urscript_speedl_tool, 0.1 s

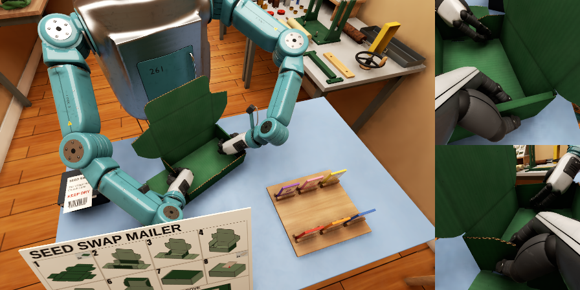R -151 636 326, -51 63 59, 76 0 66, 0, tips 13 40 124, 21 51 126, 4 52 125. L 30 631 463, -24 67 71, 75 -33 57, 6, tips 16 -38 122, 20 -57 124, 5 -62 124. Base. Camera 667, 0 82 57, 100 0 0

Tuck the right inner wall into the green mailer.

speedl(in_tool([0.000, 0.000, 0.000, 0.00, 0.00, 0.00]), a=5) # right
rq_move(255) # right
set_thumb([0.000, 0.000, 0.000]) # right
set_index([0.000, 0.000, 0.000]) # right
set_middle([0.000, 0.000, 0.000]) # right
speedl(in_tool([-0.001, -0.011, 0.016, 0.51, 0.01, 0.53]), a=5) # left
rq_move(255) # left
set_thumb([-0.010, 0.039, 0.020]) # left
set_index([0.006, -0.028, 0.010]) # left
set_middle([0.001, -0.011, 0.008]) # left
set_base([0.000, 0.000, 0.00])
